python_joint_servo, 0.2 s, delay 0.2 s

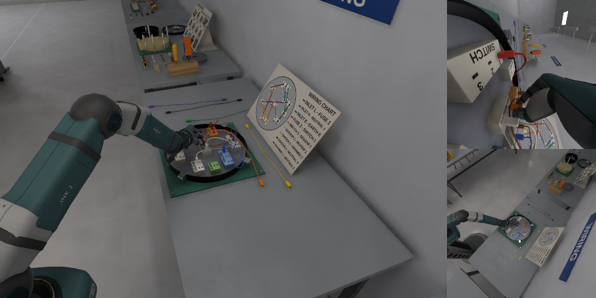R joints 31 58 84 -28 -49, 696 -402 71, 25 -68 -69, 97 12 23, 0, tips 13 36 125, 16 58 126, 6 46 62. Torso joints 625. Base. Camera -184 -348 766, 75 -12 -65, -16 -99 0
arm.servo_j([0.544, 1.013, 1.469, -0.484, -0.847])
arm.gripper.move(0.000)
arm.move_thumb(0.013, 0.036, 0.125)
arm.move_index(0.016, 0.058, 0.126)
arm.move_middle(0.006, 0.046, 0.062)
torso.move(0.625)
base.move(0.000, 0.000, 0.000)

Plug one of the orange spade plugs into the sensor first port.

arm.servo_j([0.549, 1.048, 1.475, -0.574, -0.762])
arm.move_thumb(0.018, 0.061, 0.115)
arm.move_index(0.021, 0.033, 0.115)
arm.move_middle(0.006, 0.045, 0.062)
